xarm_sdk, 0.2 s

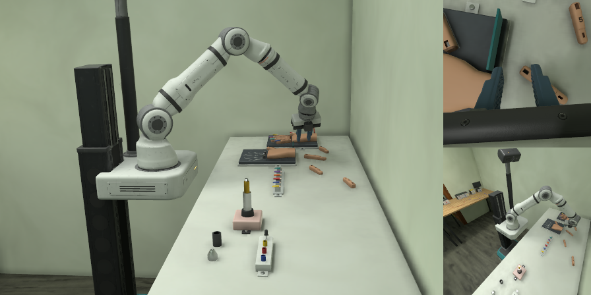R 583 370 92, -10 50 -86, 97 26 4, 32. Base. Camera 561 -1678 581, -15 96 -25, 99 14 -4
arm.set_servo_cartesian([583.3, 369.5, 92.1, 177.3, -30.8, 106.3])
arm.set_gripper_position(251)
base.move(0.0, 0.0, 0.0)

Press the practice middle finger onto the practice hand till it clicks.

arm.set_servo_cartesian([591.2, 368.8, 89.8, 177.5, -28.6, 115.7])
base.move(0.1, -0.1, 0.0)
